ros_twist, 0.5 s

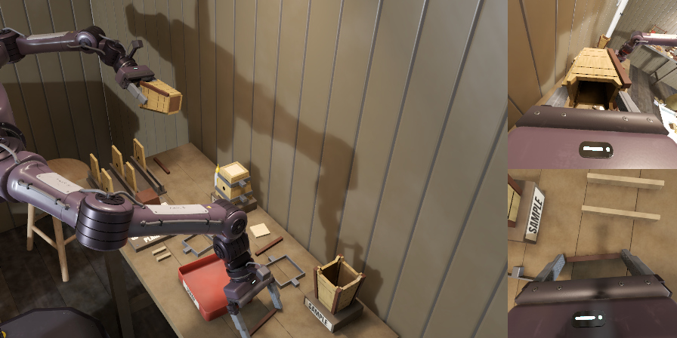R 477 -626 18, 12 -48 -87, -97 -24 0, 110. L 547 47 286, 21 -89 -40, -91 -33 26, 80. Base. Camera -15 -1230 1037, 48 65 -59, 82 -57 4

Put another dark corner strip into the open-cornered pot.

right_twist: {linear: {x: -0.001, y: 0.001, z: 0.001}, angular: {x: 0.00, y: 0.00, z: 0.00}}
right_gripper: {position: 0.090}
left_twist: {linear: {x: 0.000, y: 0.000, z: 0.000}, angular: {x: 0.00, y: 0.00, z: 0.00}}
left_gripper: {position: 0.068}
cmd_vel: {linear: {x: 0.000, y: 0.000}, angular: {z: 0.000}}
